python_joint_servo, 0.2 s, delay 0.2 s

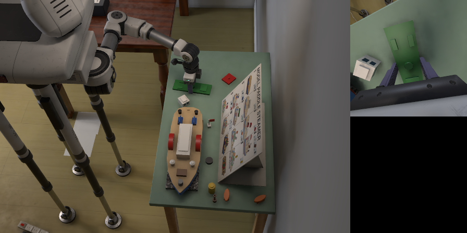R joints -95 87 100 120 98 83 -17, 579 238 14, 0 0 -100, 15 99 0, 58. Torso joints 592. Base. Camera 736 -1012 1528, -12 57 -81, 99 10 -7
arm.servo_j([-1.664, 1.517, 1.748, 2.098, 1.706, 1.441, -0.301])
arm.gripper.move(0.058)
torso.move(0.592)
base.move(0.000, 0.000, 0.000)

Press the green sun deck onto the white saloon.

arm.servo_j([-1.661, 1.542, 1.711, 2.117, 1.668, 1.462, -0.300])
arm.gripper.move(0.047)
